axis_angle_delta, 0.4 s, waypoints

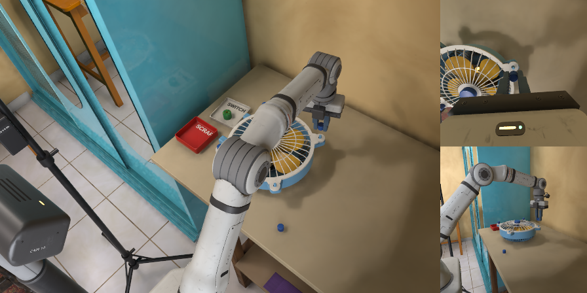R 689 99 151, 1 0 -100, 34 -94 0, 17. Camera 20 -334 1095, 36 51 -78, 68 -72 -16

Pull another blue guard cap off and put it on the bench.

position: 5.8 2.1 -0.7; rotation: 0.00 0.01 -1.00 13.9; gripper: 0.0
